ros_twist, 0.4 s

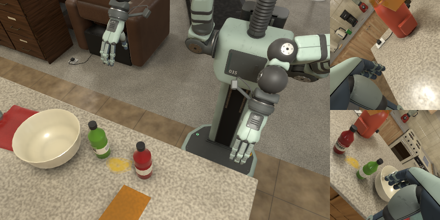R 391 -403 299, 0 0 -100, 100 0 0, 81, tips 13 -10 103, 18 89 104, 3 90 105, -11 90 102. L 522 67 229, 0 -7 -100, -100 -2 0, 81, tips 13 10 103, 18 -89 104, 3 -89 105, -11 -90 102. Camera 948 43 825, -58 -28 -76, -43 90 0

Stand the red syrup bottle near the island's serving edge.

right_twist: {linear: {x: 0.001, y: 0.000, z: 0.000}, angular: {x: 0.00, y: 0.00, z: 0.00}}
right_gripper: {position: 0.081}
right_thumb: {thumb_x: 0.000, thumb_y: 0.000, thumb_z: 0.000}
right_index: {index_x: 0.000, index_y: 0.000, index_z: 0.000}
right_middle: {middle_x: 0.000, middle_y: 0.000, middle_z: 0.000}
right_ring: {ring_x: 0.000, ring_y: 0.000, ring_z: 0.000}
left_twist: {linear: {x: 0.082, y: -0.192, z: -0.037}, angular: {x: -0.69, y: -0.04, z: 0.13}}
left_gripper: {position: 0.081}
left_thumb: {thumb_x: 0.000, thumb_y: 0.000, thumb_z: 0.000}
left_index: {index_x: 0.000, index_y: 0.000, index_z: 0.000}
left_middle: {middle_x: 0.000, middle_y: 0.000, middle_z: 0.000}
left_ring: {ring_x: 0.000, ring_y: 0.000, ring_z: 0.000}
